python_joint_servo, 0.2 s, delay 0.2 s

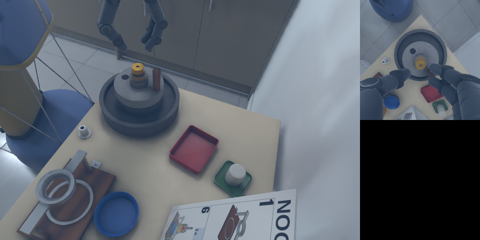R joints -18 136 33 117 -74 41 120, 606 -392 242, 0 0 -100, 92 39 0, 38, tips 0 -31 177, 15 29 178, -15 29 178. Torso joints 454. Camera 678 -870 577, 7 60 -80, 100 -2 8
arm.servo_j([-0.307, 2.367, 0.571, 2.039, -1.292, 0.713, 2.097])
arm.gripper.move(0.038)
arm.move_thumb(0.000, -0.031, 0.177)
arm.move_index(0.015, 0.029, 0.178)
arm.move_middle(-0.015, 0.029, 0.178)
torso.move(0.454)

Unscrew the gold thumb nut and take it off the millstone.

arm.servo_j([-0.328, 2.352, 0.566, 2.063, -1.268, 0.679, 2.122])
arm.move_index(0.015, 0.030, 0.178)
arm.move_middle(-0.015, 0.030, 0.178)
